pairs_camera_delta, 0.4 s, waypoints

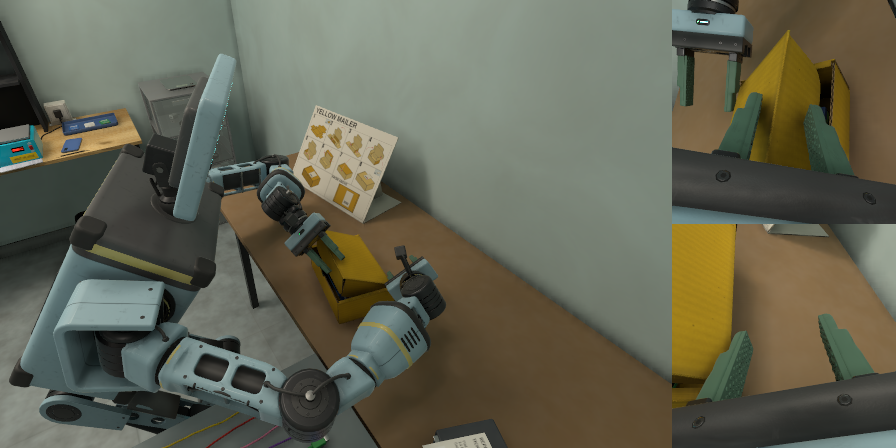R 169 112 1011, -5 -19 98, 80 -60 -8, 59. L -7 96 986, 68 71 -20, -68 70 20, 38. Base. Camera 783, -3 -81 -59

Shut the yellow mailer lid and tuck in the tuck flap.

R: position x=-1 y=+1 z=+2 rotation rx=+0.1 ry=+0.0 rz=-0.1 grip=+1 | L: position x=-4 y=+12 z=+6 rotation rx=-2.5 ry=-4.7 rz=+5.6 grip=+3 | base forward=+0 left=+0 turn_left=+0.0
